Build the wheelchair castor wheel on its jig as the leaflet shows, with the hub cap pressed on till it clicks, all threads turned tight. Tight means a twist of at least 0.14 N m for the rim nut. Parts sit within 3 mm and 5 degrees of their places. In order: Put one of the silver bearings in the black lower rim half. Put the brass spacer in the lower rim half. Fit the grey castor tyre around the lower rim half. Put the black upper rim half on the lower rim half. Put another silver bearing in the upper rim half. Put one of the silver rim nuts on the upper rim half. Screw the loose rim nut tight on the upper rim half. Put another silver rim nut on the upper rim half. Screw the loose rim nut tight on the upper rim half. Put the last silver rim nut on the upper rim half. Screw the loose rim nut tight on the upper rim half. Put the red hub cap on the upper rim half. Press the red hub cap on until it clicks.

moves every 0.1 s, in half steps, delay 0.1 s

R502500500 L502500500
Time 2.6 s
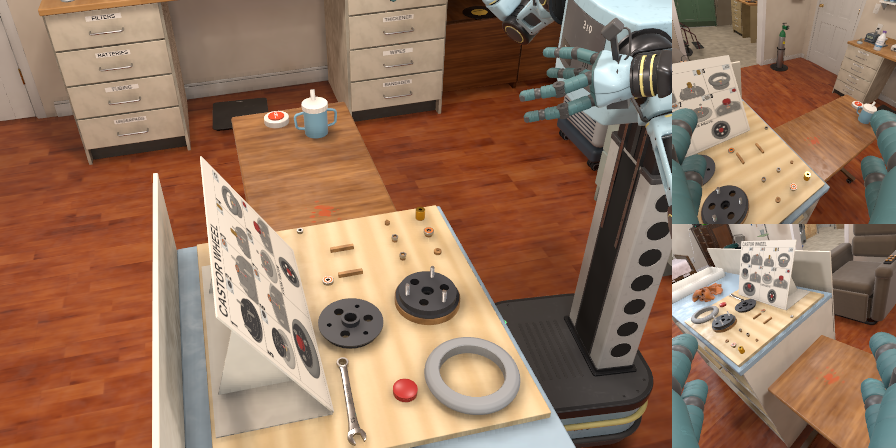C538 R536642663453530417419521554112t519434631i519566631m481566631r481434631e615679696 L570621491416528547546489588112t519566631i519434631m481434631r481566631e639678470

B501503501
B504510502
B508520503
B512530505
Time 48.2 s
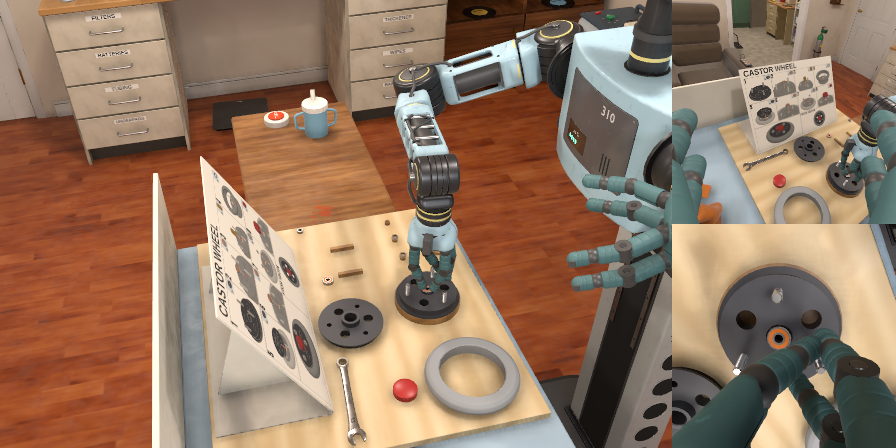C538 R529709480500600500595500469000t514515629i519524638m481509634r481493634e530656556 L562621400412528538536489593112t519566631i519434631m481434631r481566631e633678386

Rt489485502i500492472m500504474r500494475
Rt495490501
Rt496494501i500499488m500502489
Rt497497501i500500494m500501495r500497497
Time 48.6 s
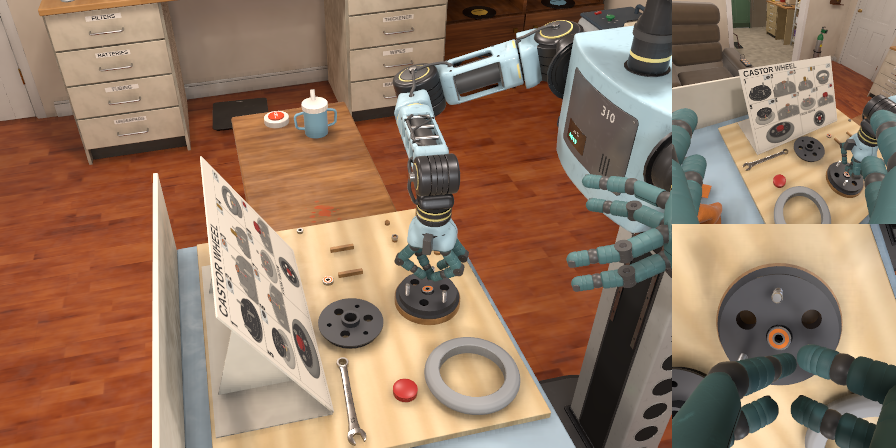C538 R529709480500600500595500469000t504500631i519516612m481512610r481488610e530656556 L562621400412528538536489593112t519566631i519434631m481434631r481566631e633678386

Rt498499500i500499495m500500497r500499497
R504510504t499502499r500500497
R504528504t499502500i500499498
R502538504t499502500
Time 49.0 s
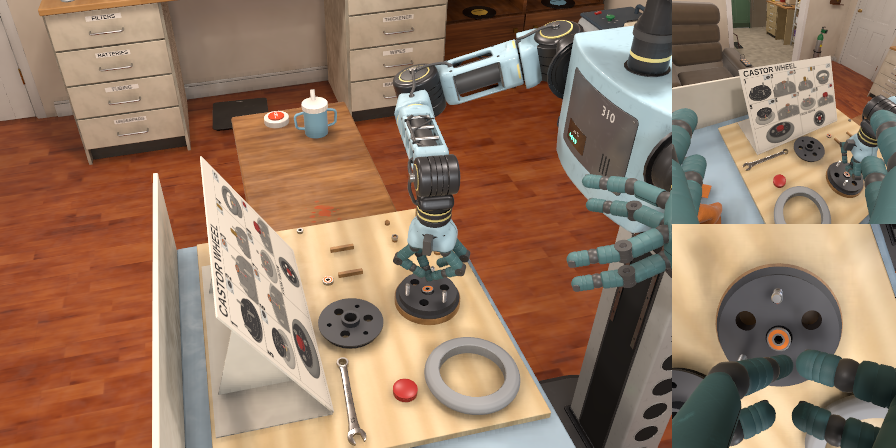C538 R529710480500600500595500469000t502499632i519514606m481512606r481487607e530656556 L562621400412528538536489593112t519566631i519434631m481434631r481566631e633678386

R500536502t499500500i500499500r500500499
R500526504i500499500
R500518504t500500501
R500516506t500501500
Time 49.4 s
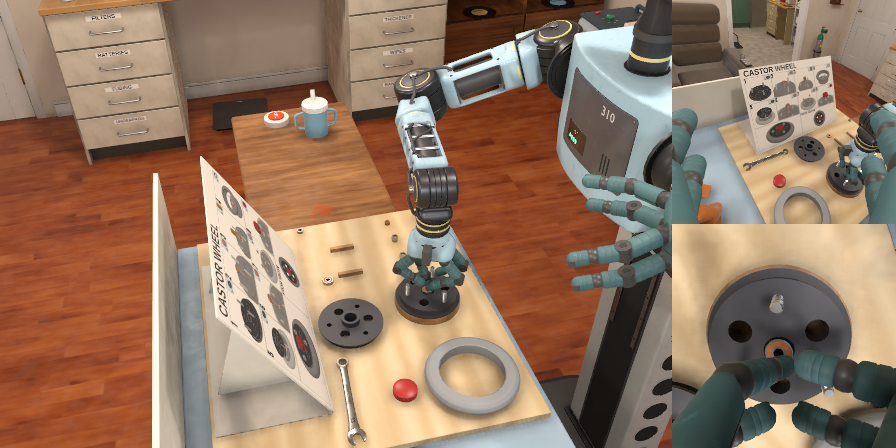C538 R528716480500600500595500469000t501501632i519513606m481512606r481487606e531659556 L562621400412528538536489593112t519566631i519434631m481434631r481566631e633678386

R501518508
R501522508t500498501
R501524510
R503526510
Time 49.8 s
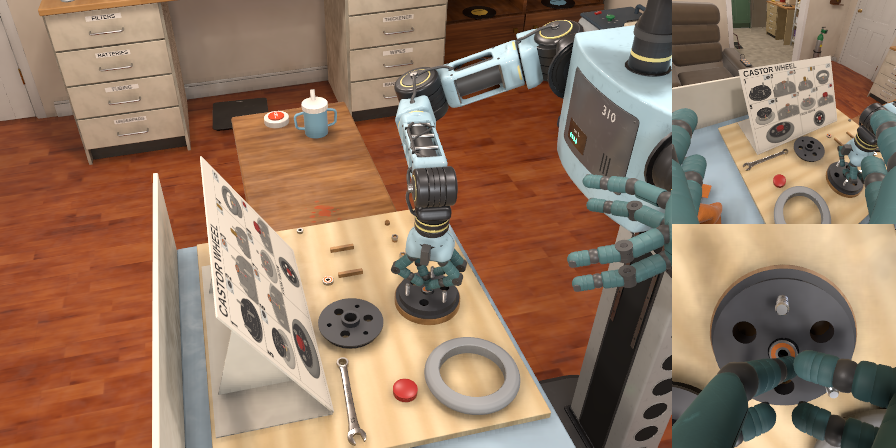C538 R528716480499600499595501469000t501504631i519513606m481512606r481487605e531659557 L562621400412528538536489593112t519566631i519434631m481434631r481566631e633678386

Rt500495502
Rt500494503
Rt500493503
Rt500492503
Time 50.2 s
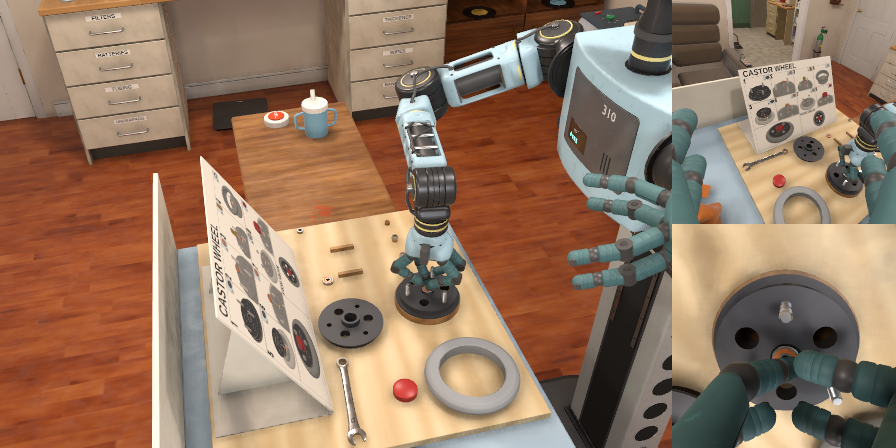C538 R528716481499600499595501469000t501505631i519513606m481512606r481487605e531659558 L562621400412528538536489593112t519566631i519434631m481434631r481566631e633678386

Rt500491504
Rt500491504
Rt500490504
R502520502t500489504
R502512502t500489504
R502502502t500488504
R502496500
